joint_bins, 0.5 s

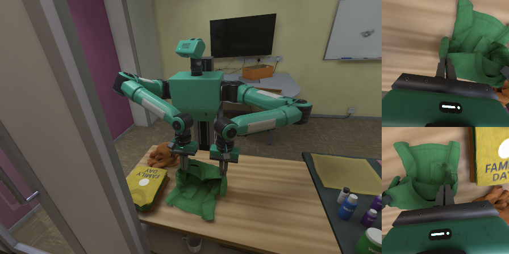R joints 113 3 -116 84 -73 67 -105, 610 75 923, 16 0 -99, 1 -100 0, 3. L joints 91 48 -87 101 -91 90 -127, 606 246 919, 6 -3 -100, 0 -100 3, 4. Torso joints 541. Base. Camera 1183 315 1458, -83 -28 -48, -28 96 -7

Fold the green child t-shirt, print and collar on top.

145 131 128 171 119 119 167 0 128 145 133 162 133 129 145 0 127 128 128 128
